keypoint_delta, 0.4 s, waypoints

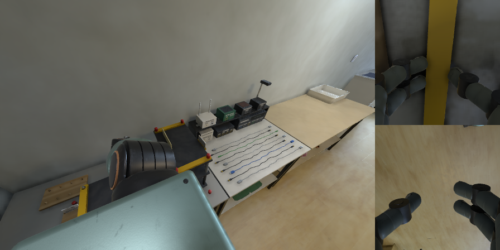R 287 744 -284, 15 98 -9, -22 12 97, 36, tips 0 -27 145, 12 26 147, -12 26 147. L -275 878 574, -8 99 10, 90 2 44, 22, tips 0 20 145, 12 -19 147, -12 -19 146. Base. Head 65 40. Camera 1696, 0 64 77, 100 0 0

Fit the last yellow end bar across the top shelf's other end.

R500500500501499496499500505t500500500i500500500m500500500 L500489501486500493513501506t500491497i500508497m500506499 B500500500
